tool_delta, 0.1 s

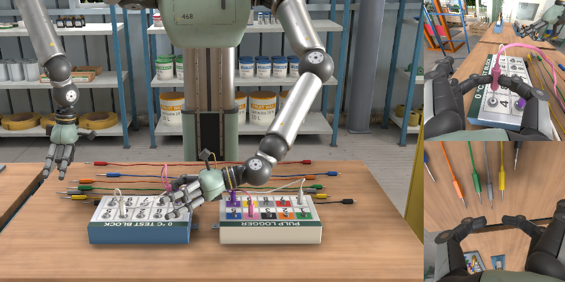R -465 574 1199, -12 99 -9, -1 -9 -100, 24, tips 0 -22 129, 23 103 129, 0 20 131, -23 103 129. L -121 543 974, -97 21 -7, -7 1 100, 7, tips 0 15 129, 23 -78 145, 0 -10 131, -23 -78 145. Base. Camera 671, -1 38 92, 100 2 0

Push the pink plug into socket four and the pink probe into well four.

R500500500500500500499t500501500i500499501m500500500r500499501 L497500503500500500493t500488493i500500500m500519488r500499500 B500500500
